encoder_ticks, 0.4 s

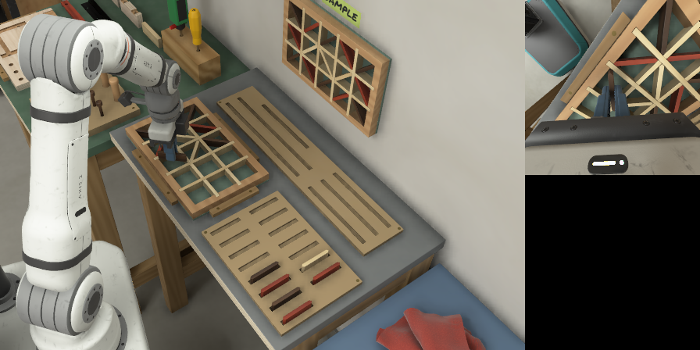R joints -54 22 117 0 41 84, 327 368 40, 0 0 -100, 50 87 0, 7. Torso joints 480. Camera 196 -602 1049, 23 62 -75, 94 -34 0
1432,2295,3382,2045,2517,3005,7,480

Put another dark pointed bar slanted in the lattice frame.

1432,2314,3391,2044,2488,3005,0,480
